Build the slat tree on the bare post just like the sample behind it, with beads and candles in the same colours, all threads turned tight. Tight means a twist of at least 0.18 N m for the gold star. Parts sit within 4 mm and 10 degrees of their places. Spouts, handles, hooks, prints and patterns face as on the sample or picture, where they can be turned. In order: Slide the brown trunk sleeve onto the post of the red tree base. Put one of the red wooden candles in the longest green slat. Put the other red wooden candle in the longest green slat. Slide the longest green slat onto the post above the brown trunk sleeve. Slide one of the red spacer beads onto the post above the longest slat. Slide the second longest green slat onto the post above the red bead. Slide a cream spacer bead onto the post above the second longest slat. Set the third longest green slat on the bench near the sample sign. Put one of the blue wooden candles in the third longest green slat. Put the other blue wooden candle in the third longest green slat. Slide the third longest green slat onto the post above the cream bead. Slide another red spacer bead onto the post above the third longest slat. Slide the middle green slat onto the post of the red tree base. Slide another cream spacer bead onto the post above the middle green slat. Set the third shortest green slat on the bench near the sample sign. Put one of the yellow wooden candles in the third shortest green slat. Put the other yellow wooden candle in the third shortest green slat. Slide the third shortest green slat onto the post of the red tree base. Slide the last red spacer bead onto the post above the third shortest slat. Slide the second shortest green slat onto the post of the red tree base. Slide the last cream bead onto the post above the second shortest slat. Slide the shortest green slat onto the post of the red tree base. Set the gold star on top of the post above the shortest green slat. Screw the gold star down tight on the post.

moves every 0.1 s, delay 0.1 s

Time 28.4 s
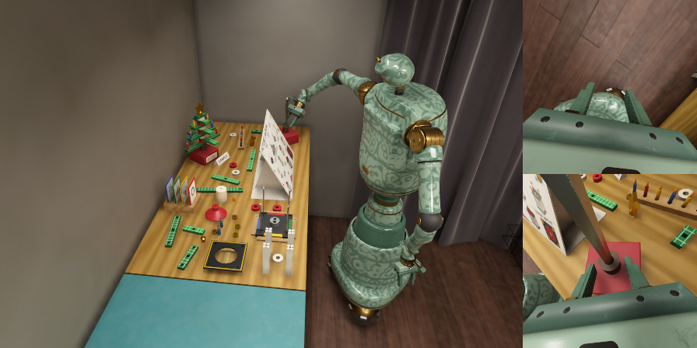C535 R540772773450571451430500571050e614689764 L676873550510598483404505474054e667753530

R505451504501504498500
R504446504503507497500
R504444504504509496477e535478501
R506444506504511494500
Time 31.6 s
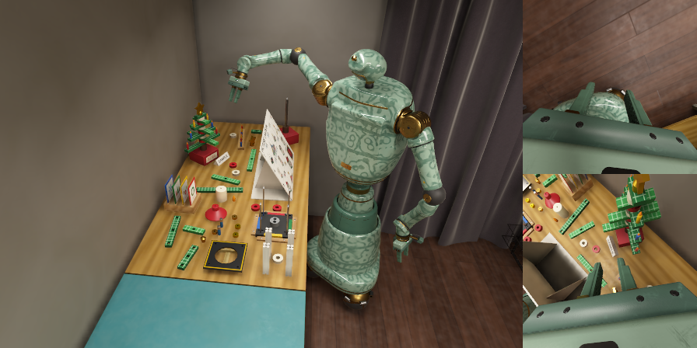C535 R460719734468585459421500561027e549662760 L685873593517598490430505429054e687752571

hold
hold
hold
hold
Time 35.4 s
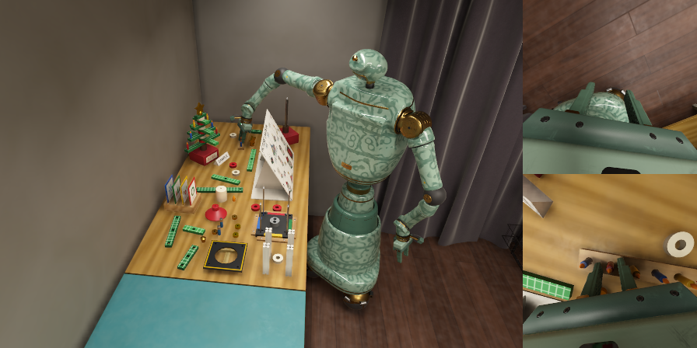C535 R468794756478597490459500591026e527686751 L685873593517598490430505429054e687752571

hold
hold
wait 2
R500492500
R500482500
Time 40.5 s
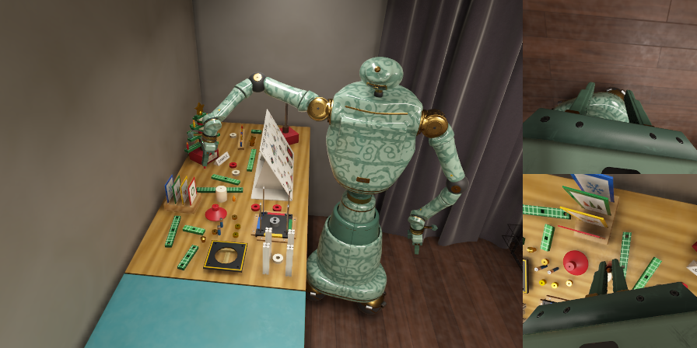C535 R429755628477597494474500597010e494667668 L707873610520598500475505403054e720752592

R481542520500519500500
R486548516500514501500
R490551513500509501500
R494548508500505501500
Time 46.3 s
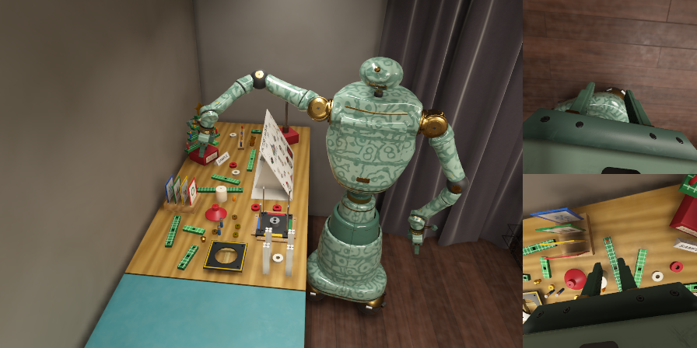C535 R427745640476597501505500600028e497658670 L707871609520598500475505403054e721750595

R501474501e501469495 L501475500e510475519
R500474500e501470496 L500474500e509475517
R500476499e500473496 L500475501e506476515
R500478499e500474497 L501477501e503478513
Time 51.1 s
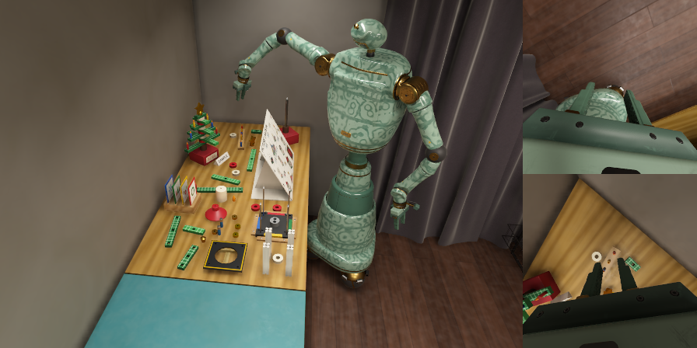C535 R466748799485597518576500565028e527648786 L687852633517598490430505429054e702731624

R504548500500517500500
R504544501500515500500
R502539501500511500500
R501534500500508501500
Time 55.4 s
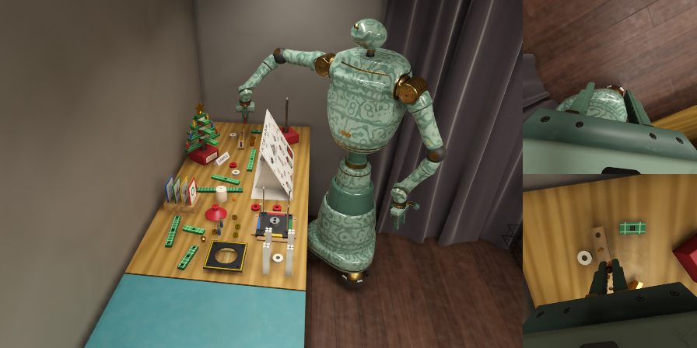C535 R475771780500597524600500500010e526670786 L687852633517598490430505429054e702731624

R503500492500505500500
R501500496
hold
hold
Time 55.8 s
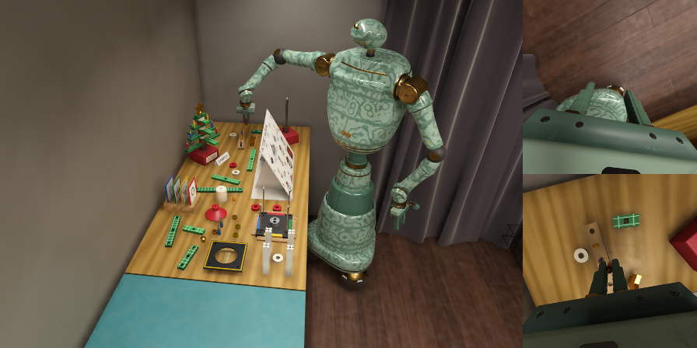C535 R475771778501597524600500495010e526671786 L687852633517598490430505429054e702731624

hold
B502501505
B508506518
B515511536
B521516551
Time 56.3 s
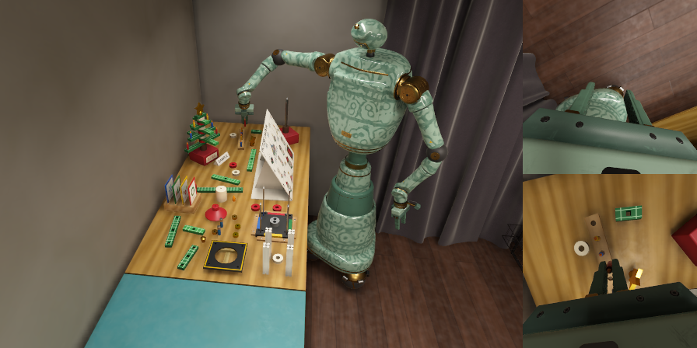C535 R471771767500597524600500501010e521670777 L690852632517598491434505425054e705731623

B524519560
R501499499 B525520561
B522518555
B517513541
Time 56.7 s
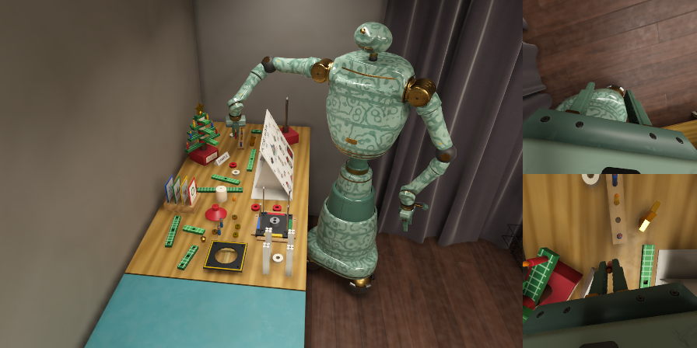C535 R461771728496597524599500516010e510671751 L698852630518598494446505416054e713731624

B509507522
B505503512
B509503519
B517506537
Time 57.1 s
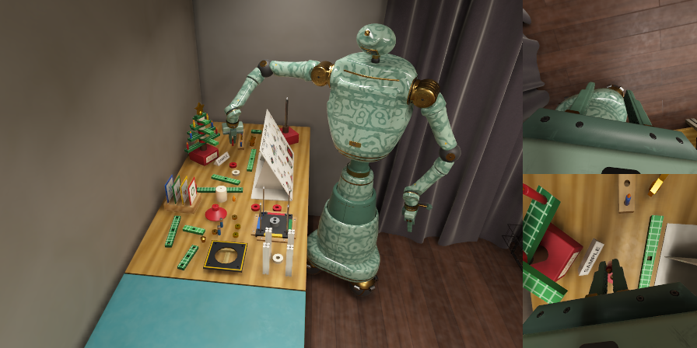C535 R458771710494597523597500524010e503670731 L702852630519598495453504412054e719731625

B525510552
B529512560
B529513560
B525511553
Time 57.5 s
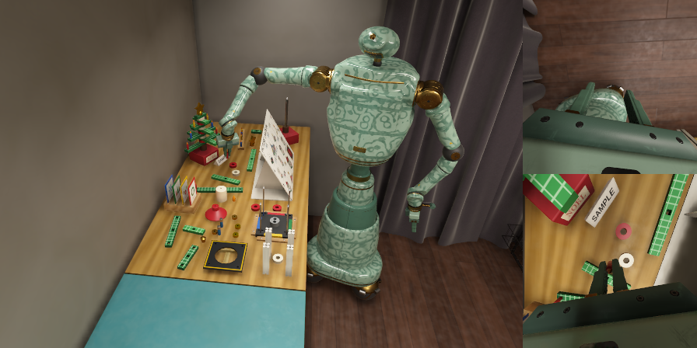C535 R453771667490597523592500540010e495670697 L708852630519598499468505405054e725731628

B519508540
B510504522
hold
hold
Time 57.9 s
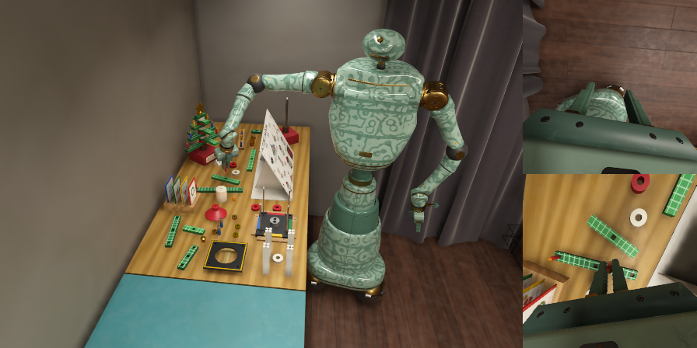C535 R454771648488597522588500547010e493670681 L710852630519598500475505403054e728731630

hold
hold
hold
hold
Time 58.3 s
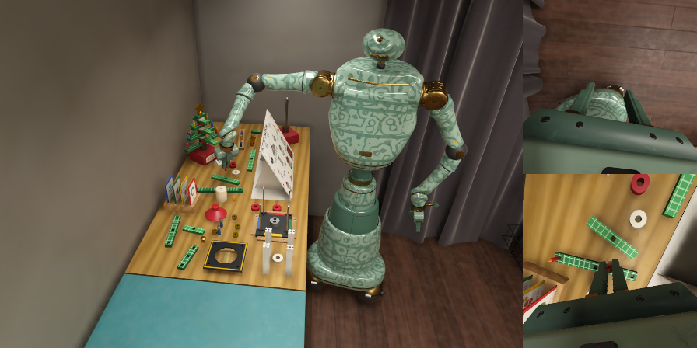C535 R454771649489597522589500547010e493670681 L710852630519598500475505403054e728731630

hold
R503500498500502500500
R506500495500505500500
R511500491500508500500
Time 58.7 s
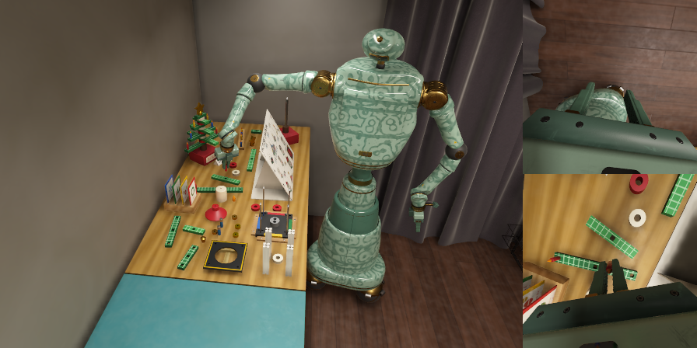C535 R455771648489597522590500544010e493671681 L710852630519598500475505403054e728731630

R515501488500512500500
R518503485500515500500
R521505482500516499500
R522508482500517499500
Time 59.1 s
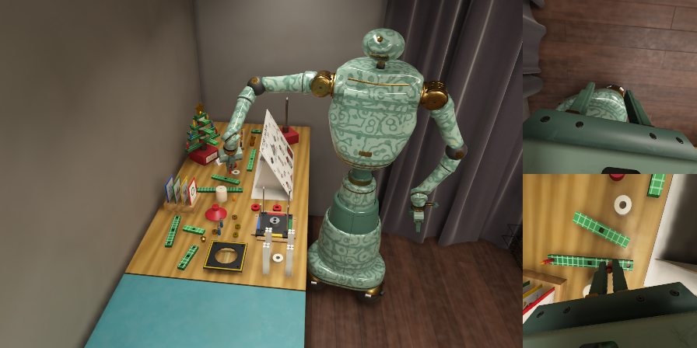C535 R463772642494597524597500525010e494676680 L710852630519598500475505403054e728731630

R522512482500516500500
R520518483500513500500
R518523485500509500500
R513526489500505500500
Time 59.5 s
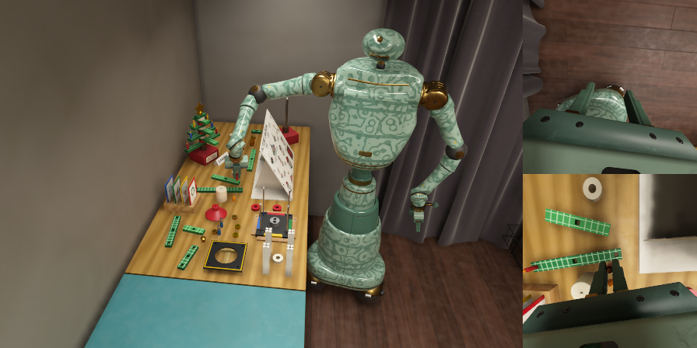C535 R471779635499597525600500505010e495687677 L710852630519598500475505403054e728731630

R509527493499502500500
R505523496
R502516498
R500507500
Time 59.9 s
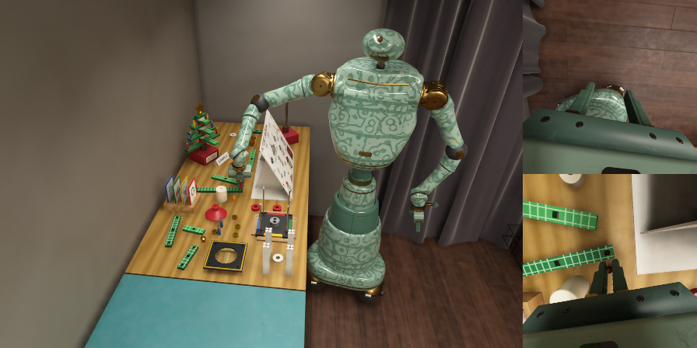C535 R474789633499597524600500503010e498695675 L710852630519598500475505403054e728731630

hold
hold
hold
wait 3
R499499506
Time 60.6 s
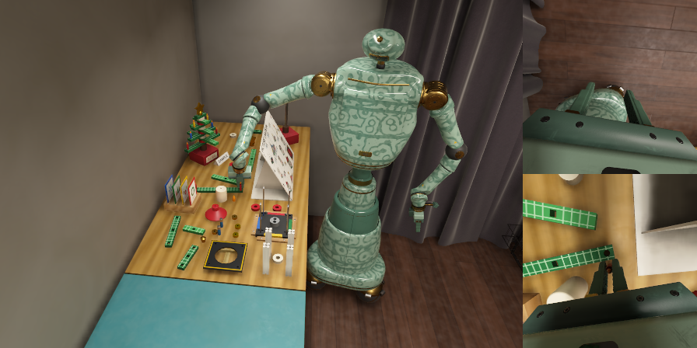C535 R474789633499597524600500504010e498695675 L710852630519598500475505403054e728731630

R498499512
R498500513
R498502510
R499504505501500500500
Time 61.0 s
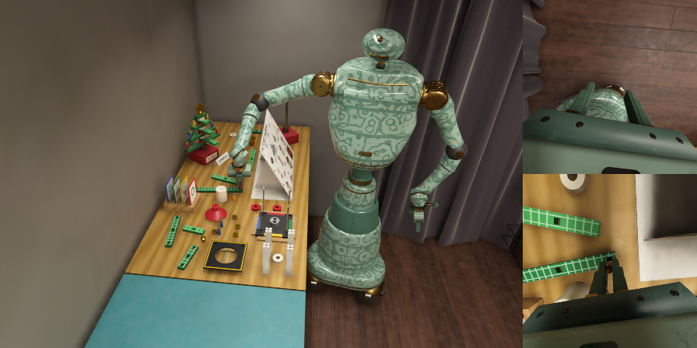C535 R473790638499597524600500504010e498693677 L710852630519598500475505403054e728731630

R500505502
R500506500
R500507500
R500509500
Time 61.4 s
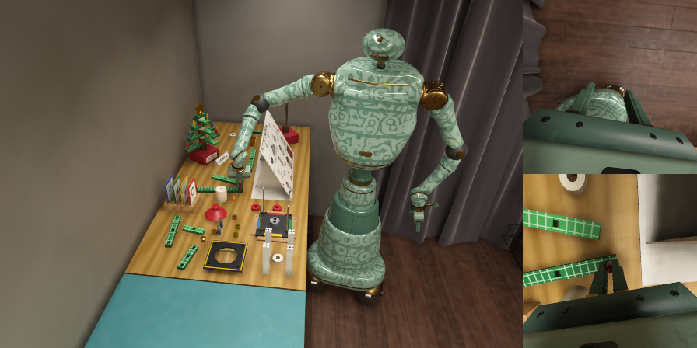C535 R473792638499597525600500504010e498695676 L710852630519598500475505403054e728731630

R501510501
R500512501
R500512501
R500513501
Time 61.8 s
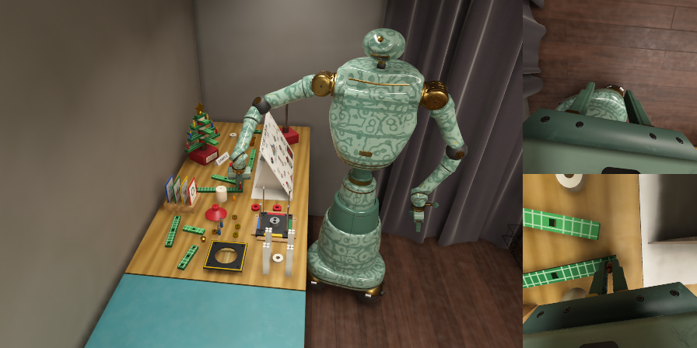C535 R473794638499597525600500503010e499697675 L711852630519598500475505403054e728731630

hold
hold
R500507501
R500502500499500500513
R500501500
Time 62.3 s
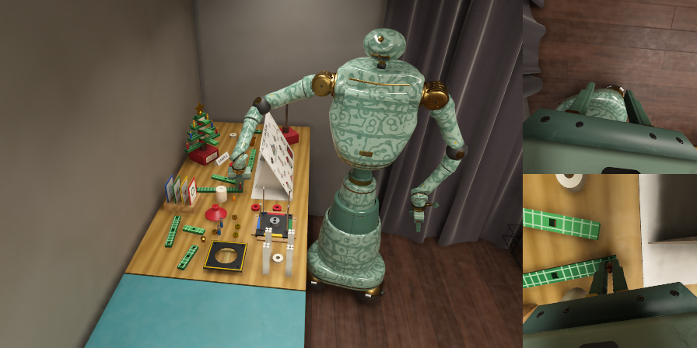C535 R473794638499597525600500503010e499697676 L711852630519598500475505403054e728731630

R500500500500500500500
hold
R501498500
R500492499
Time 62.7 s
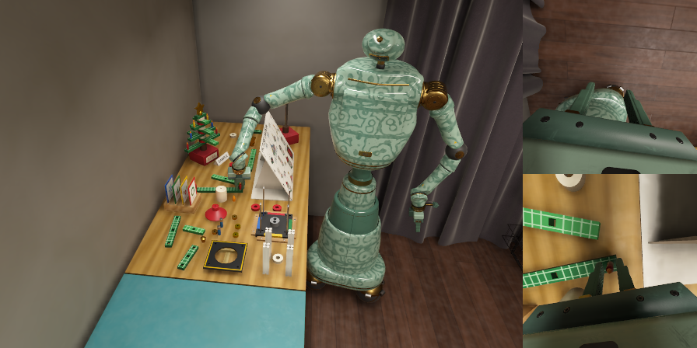C535 R473794638499597524600500503023e499696676 L710852630519598500475505403054e728731630

R499483498
R500472497
R500466495
R496469489500499499500
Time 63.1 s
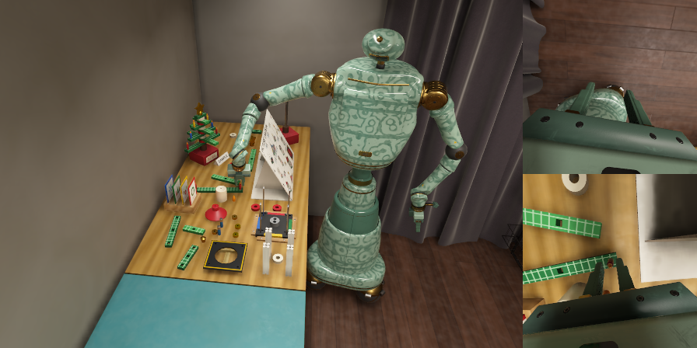C535 R473787637499597524600501503023e497691677 L710852630519598500475505403054e728731630

R493476484500497499500
R491485482500493500500
R491492482500489500522
R492496484500485500500
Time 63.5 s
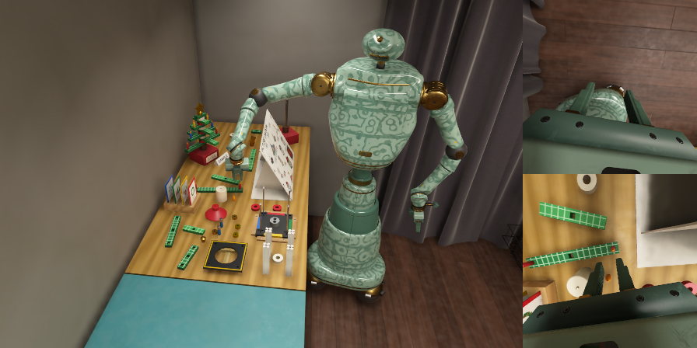C535 R470776630497597524599500511023e496688675 L710852630519598500475505403054e728731630

R492497486500482500500
R492498488500481501500
R492498489500482501500
R492498490500482501500
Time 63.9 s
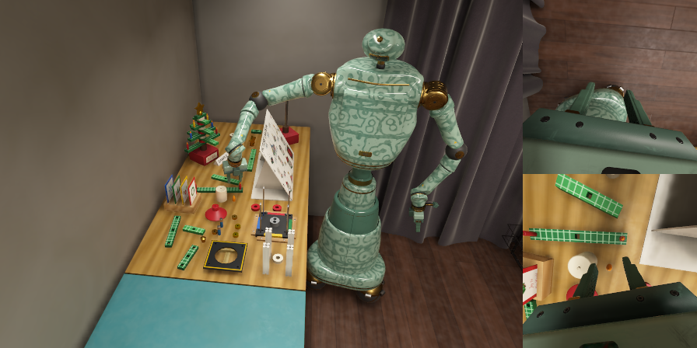C535 R466775624491597523593500536045e496690671 L710852630519598500475505403054e728731630

R491499491500482500500
R492501497500482500500
R494503504500482501500
R497503510500482501500
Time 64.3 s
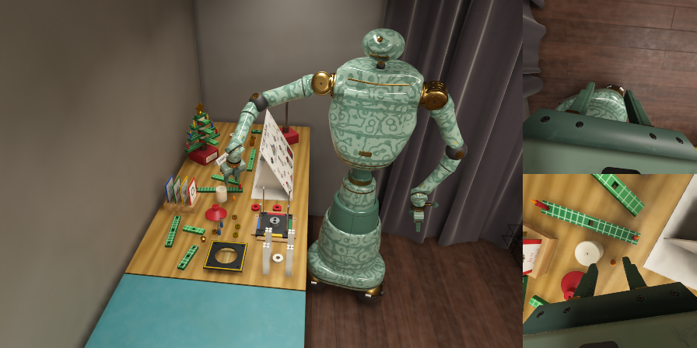C535 R463775622486597520581500559045e496690671 L710852630519598500475505403054e728731630

R499503512500482500500
R500503512500482500500
R501504511500482501500
R502505511500482501500
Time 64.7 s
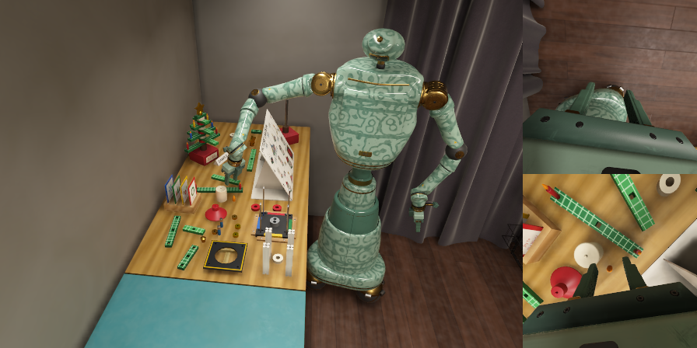C535 R462777626480597515562500579045e495685676 L710852630519598500475505403054e728731630

R501505511500482500500
R501505511500481500500
R502506510500481500500
R501506510500482501500
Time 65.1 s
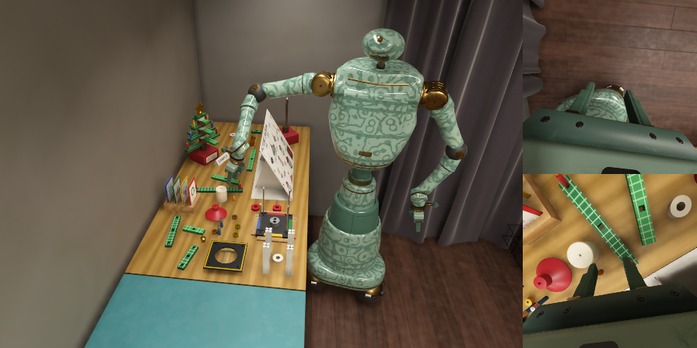C535 R463779631476597510538500593045e494680679 L710852630519598500475505403054e728731630

R501507509500482501500
R502509509500482500500
R502511508500483500500
R501513507500486500500
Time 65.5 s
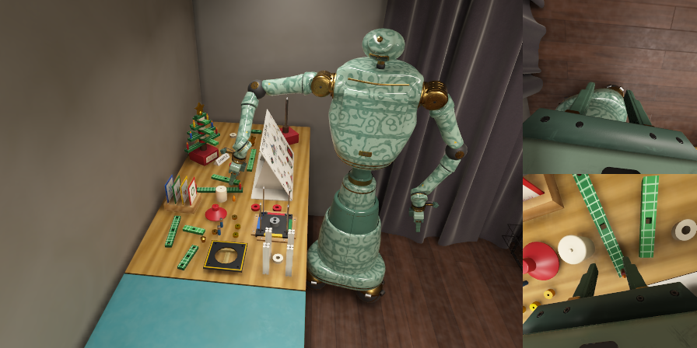C535 R464783635474597503512500599045e494678681 L710852630519598500475505403054e728731630

R501514505500489500500
R501513504500493500500
R500511503500496501500
R500507501
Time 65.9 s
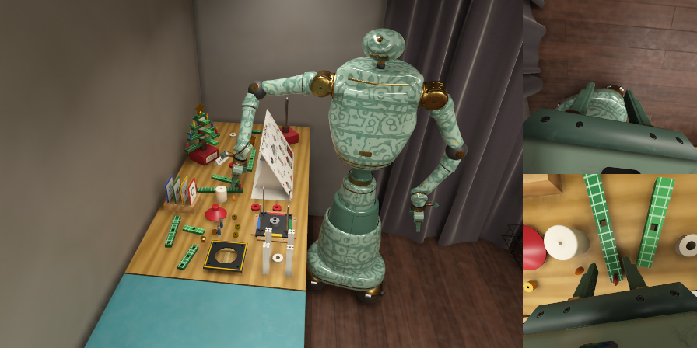C535 R464789637474597499498500600045e495681681 L710852630519598500475505403054e728731630

hold
R500499500500500500500
hold
hold
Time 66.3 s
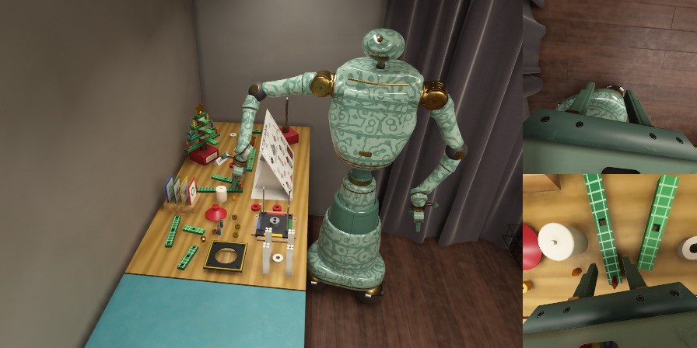C535 R464790637474597499497500600045e495682681 L710852630519598500475505403054e728731630

hold
R500504500
R500509501
R500514501500501500500
R500516500
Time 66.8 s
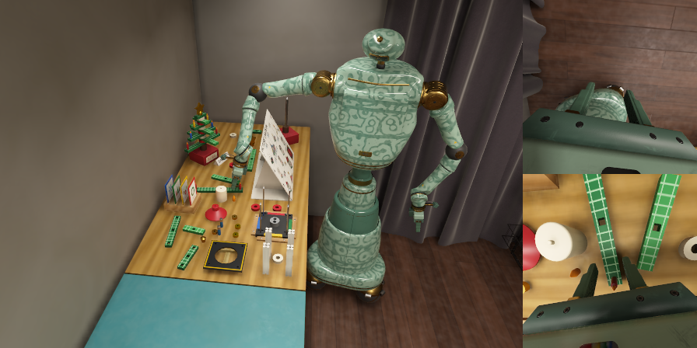C535 R464792637474597499497500600045e496685681 L710852630519598500475505403054e728731630

R500514500
R500510500
R500505500
hold
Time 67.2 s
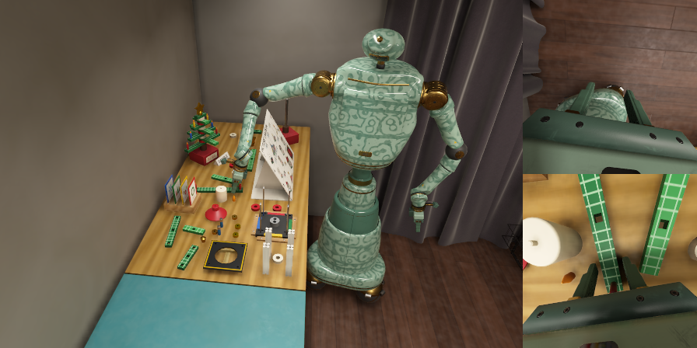C535 R464798637474597499497500600045e497689680 L710852630519598500475505403054e728731630

hold
R501500500500500500460
R501500500500500500460
R500500500500500499472
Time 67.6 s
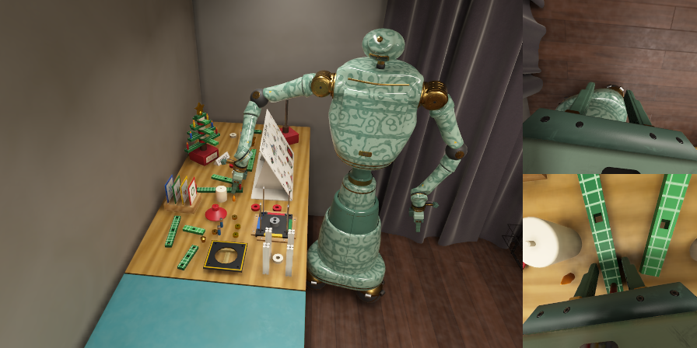C535 R464798637474597499497500600028e497689680 L710852630519598500475505403054e728731630

R500500500
hold
R501500500500500500500
hold
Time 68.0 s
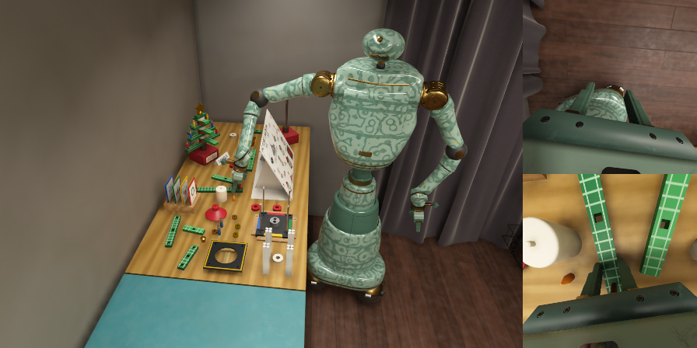C535 R464798637474597499497500600028e497690680 L710852630519598500475505403054e728731630

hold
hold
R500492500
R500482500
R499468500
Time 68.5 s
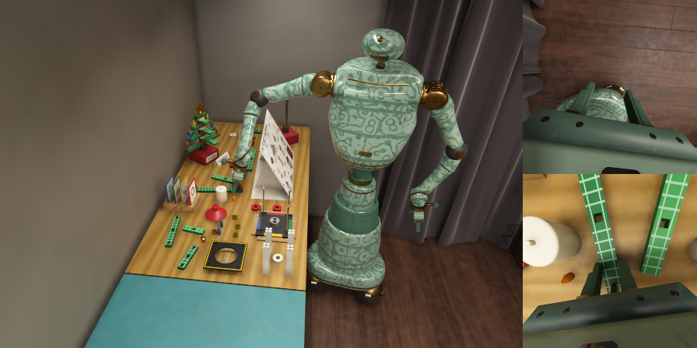C535 R464796637474597499498500600028e496686681 L710852630519598500475505403054e728731630

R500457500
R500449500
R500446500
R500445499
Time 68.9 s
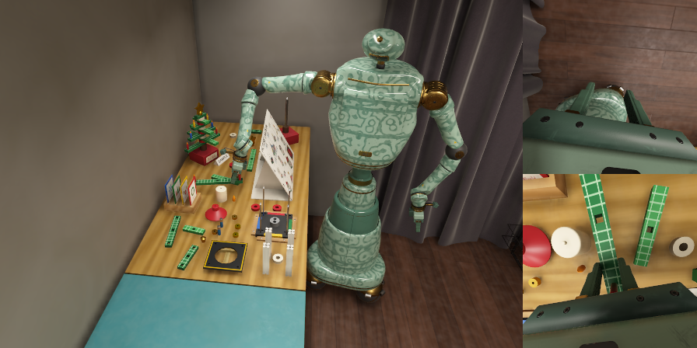C535 R464777637474596499498500600029e493666682 L710852630519598500475505403054e728731630

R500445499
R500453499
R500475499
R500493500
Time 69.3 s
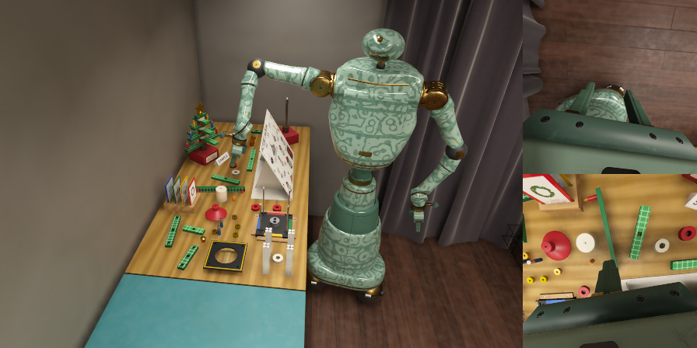C535 R464757637474596499498500600000e495649682 L710852630519598500475505403054e728731630

hold
R500500500500500500534
R497504500500500501500
R492510500500500502500
